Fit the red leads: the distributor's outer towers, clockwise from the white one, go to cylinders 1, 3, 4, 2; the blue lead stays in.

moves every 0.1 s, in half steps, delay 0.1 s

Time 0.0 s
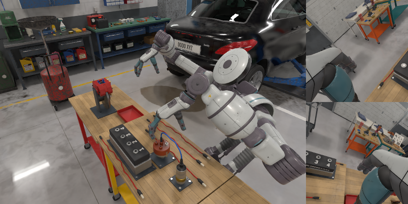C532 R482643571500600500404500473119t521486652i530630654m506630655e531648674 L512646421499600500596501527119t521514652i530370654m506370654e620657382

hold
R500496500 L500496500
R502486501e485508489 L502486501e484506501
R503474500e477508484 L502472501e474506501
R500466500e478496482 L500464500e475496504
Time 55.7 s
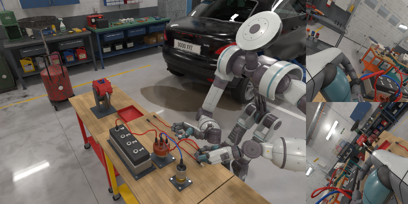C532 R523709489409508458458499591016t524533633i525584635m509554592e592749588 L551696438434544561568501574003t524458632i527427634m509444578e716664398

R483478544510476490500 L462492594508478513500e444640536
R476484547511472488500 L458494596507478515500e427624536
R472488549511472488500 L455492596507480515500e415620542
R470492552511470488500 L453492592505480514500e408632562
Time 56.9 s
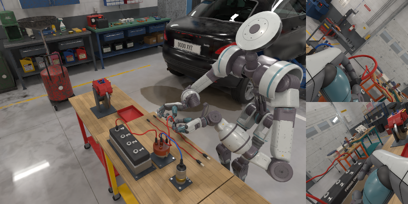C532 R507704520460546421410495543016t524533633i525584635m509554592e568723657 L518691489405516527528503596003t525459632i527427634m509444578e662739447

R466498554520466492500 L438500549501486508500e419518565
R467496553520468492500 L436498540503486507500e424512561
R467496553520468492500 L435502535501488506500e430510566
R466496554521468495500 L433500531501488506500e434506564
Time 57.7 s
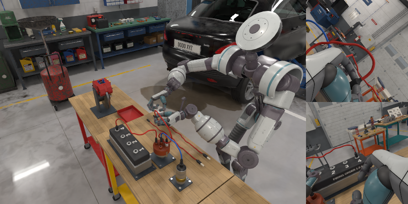C532 R496704542500571429400496495016t524533633i525584635m509554592e560676691 L489691502401506510510502599003t525459632i527427634m509444578e632742473

R467496553522470501500 L421502507502492504500e439482540
R467498553522470501500 L416506504502492504500e438478534
R469498554522470501500 L411506500502494504500e436472530
R471500551522468504500 L406510497500496503500e436468528
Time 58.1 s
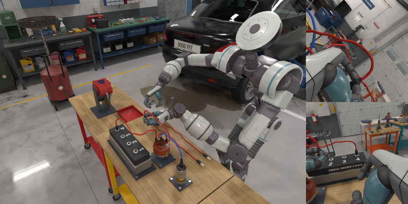C532 R490703554514581443404498473016t524533633i525584635m509554592e560662696 L471692503400503505505501600003t525459632i527427634m509444578e618737481

R472500549521470505500 L401514490500496503500e434464526
R474504546521472505500 L399524486500498503500e433454511
R478508541518476506500 L402532481500498503500e431440490
R482514532516482505500 L413544477e436436476
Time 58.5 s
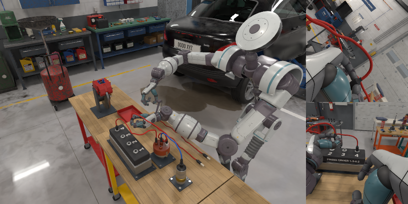C532 R485704564520589458411499454016t524533633i525584635m509554592e560659696 L450697501400499502502500600003t526459632i527427634m509444578e604727484

R488518523512488504500 L426552479t503474486i505523487e448444480
R492518514508494503500 L447556484e465460487
R496514509 L468548489e484486508
R499508504502500501500 L486530495500502497500e498504516
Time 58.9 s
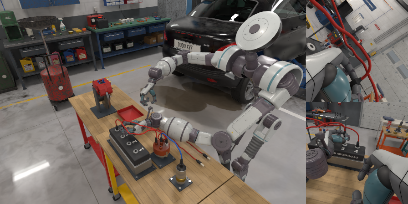C532 R483708568521591465414500449016t524533633i525584635m509554592e559659696 L438706498400499502502500600003t525459632i527427634m509444578e596719481

L496510499
hold
hold
hold
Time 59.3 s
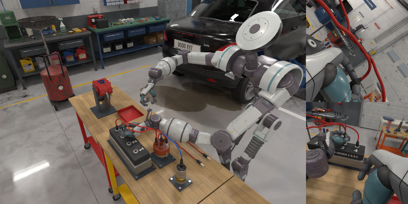C532 R483708569520592466414500449016t524533633i525584635m509554592e560659696 L437709498400499503503500600003t525459632i527427634m509444578e596719483

hold
L503504500
L506506499
L506508499
L503508500
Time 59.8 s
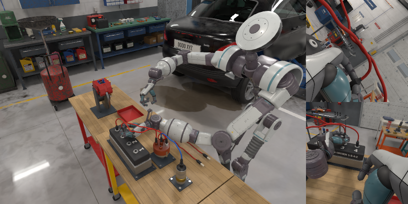C532 R483708569520592466414500449016t524533633i525584635m509554592e560659696 L438710497400500503503500600003t525459632i527427634m509444578e597720483

L501512498e507510510
L500512500e507512517
R500502500 L499512502e505510516
L499510502501500498500e502506514
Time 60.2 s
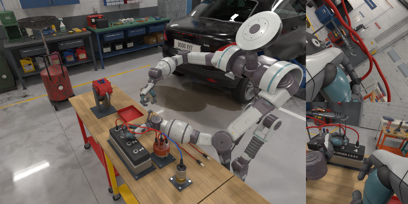C532 R483708568520592466414500449016t524533633i525584635m509554592e560659696 L439712497400500503503500600003t525459632i527427634m509444578e598722486

L496510499500500493500e498500503
L493506500499500487500e492492494
L496504499499500487500
hold
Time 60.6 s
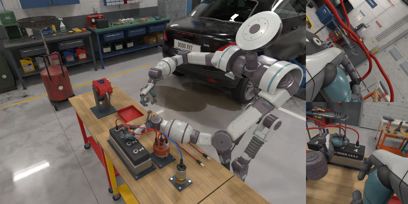C532 R483709568520592466414500449016t524533633i525584635m509554592e560659696 L438714497400505503503500600003t525459632i527427634m509444578e598722485

hold
hold
L497504500500500490500e493488485
L497506500500500480500e487476471
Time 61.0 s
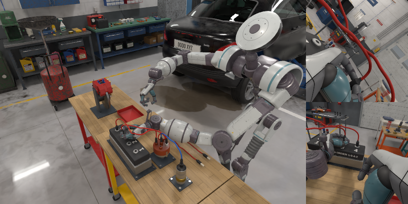C532 R483709568520592466414500449016t524533633i525584635m509554592e560659696 L438714497400507503503500600003t525459632i527427634m509444578e597721484

L498510499498500476500e483472468
L498516499498500476500e488480479
L500520500498500479500e492486487
L500524500499500484500e495490489
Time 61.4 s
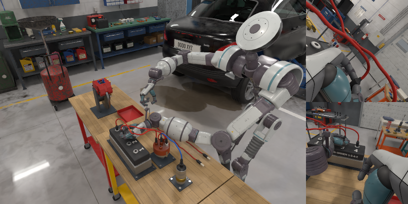C532 R483709568520592466414500449016t524533633i525584635m509554592e560659696 L438716497403523503503500600003t526459633i527427634m509444578e594716480

L498522499e497494493
L500528500
L500532500
L497532500
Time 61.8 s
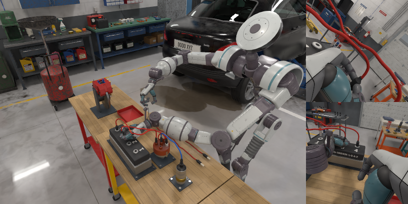C532 R484708568520592466414500449016t524533633i525584635m509554592e560659696 L438718497404527503503501600003t527458632i527426634m509444578e594716479

L496522499501500498500
L496518499
L496510499
L496500499
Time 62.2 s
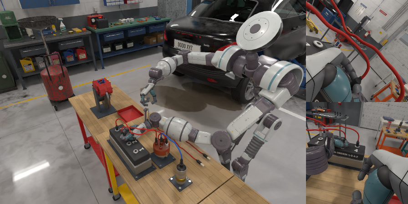C532 R484708569520592466414500449016t524533633i525584635m509554592e560659696 L438720497404527503503501600003t527458632i527426634m509444578e594716479

L496498499
L497498500
L497498500
hold
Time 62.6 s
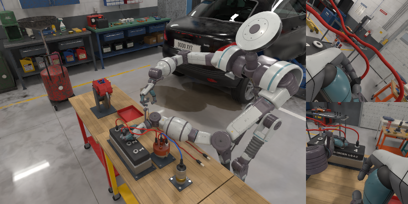C532 R483708568520592466414500449016t524533633i525584635m509554592e560659696 L438719497404527503503500600003t526458632i527426634m509444578e594716479

hold
L497500500
L497502500t501480490i504519490
Lt500493497i501507497
Lt500501500i500501500
Li500499500
hold
Lt500500499
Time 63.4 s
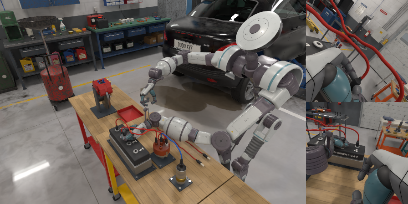C532 R483709568520592466414500449016t524533633i525584635m509554592e560659696 L438719497404528503503500600006t526460633i527424635m509444578e594716479

Lt500502500i500498500
Lt499508502i499493500m500501504
Lt499510502i499491500m500502509
Lt498505500m500502509
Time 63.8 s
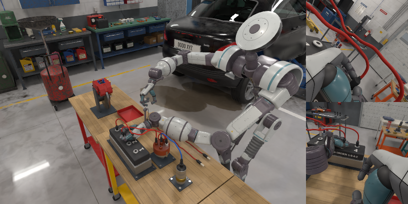C532 R483709568520592466414500449016t524533633i525584635m509554592e560659696 L438720497404528503503500600013t526465634i526420635m509445581e594716479

Lt499500499i500498500m500500509
hold
L504498498m500500504
L523488499m500500502
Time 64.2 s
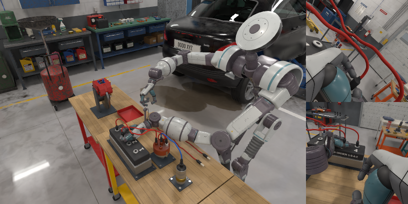C532 R483709568520592466414500449016t524533633i525584635m509554592e560659696 L438719497404528503503500600016t525467633i526416635m509446591e594716479

L547472500e528516468
L566454501e536518457
L575438505501502498500e538518458
L577428513502504497500e533514465
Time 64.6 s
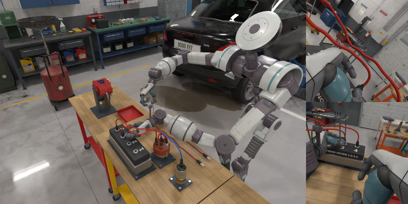C532 R483709568520592465414500449016t524533633i525584635m509554592e560659696 L451710497404528503503500600016t525467633i526416635m509446593e601720471

L576430525502506497500e528512468
L581450539502512497500e535518469
R500500500 L590474546502518497500i500500501e549526466
L600492535502522497500i499500501e566528456
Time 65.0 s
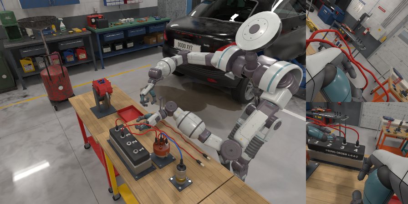C532 R483709569520592465414500449016t524533633i525584635m509554592e560659696 L468699505405530512512497599016t525467633i526416635m509446593e609724464

L607506523503522500500e579530449
L608512504503520502500e592528438
L607514488505518504500e601522432
L604514472504514505500e608516430
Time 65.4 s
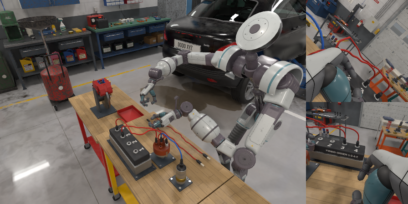C532 R483709568520592465414500449016t524533633i525584635m509554592e560659696 L488700508407529524524496597016t525467633i525416636m509446593e622728456

L602516461503512510500e616510431
L597518447503508512500e624506434
L590522437504504515500i500500499e627500441
L579528429503496520500e626500455
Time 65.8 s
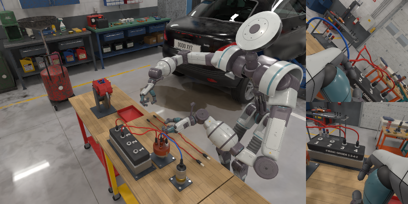C532 R483709568520592465414500449016t524533633i525584635m509554592e560659696 L510703499408522531531496595016t525467633i525416636m509446593e646731442

L565536421504492522500e619504472
L538546424504488525500e604526513
L512554432502486524500e585556566
L486550458502488518500e548564591
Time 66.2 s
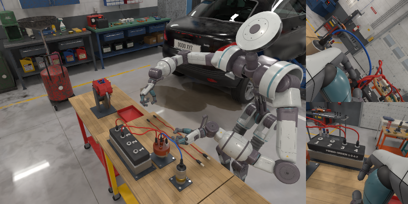C532 R483708568520592465414500449016t524533633i525584635m509554592e560659696 L521712481403504525525499597016t525467633i526416635m509446593e675736440

L472544485500490510500e514554587
L475526497e496534556
hold
hold
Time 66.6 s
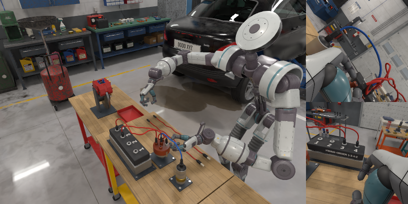C532 R483709569520592466414500449016t524533633i525584635m509554592e559659696 L517718478402500521521500598016t525467633i525416635m509446593e677743452

hold
hold
hold
L482502504e488512526
